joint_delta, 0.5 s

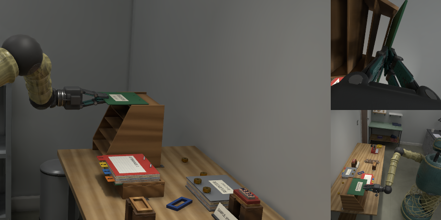R joints 118 -15 55 77 37 82 29, 905 304 1045, 99 -16 0, 0 0 100, 3. Torso joints 494. Base. Camera 184 -1546 1467, 46 86 -22, 89 -46 7

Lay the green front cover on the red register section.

R540500534617527593539497 B500500500
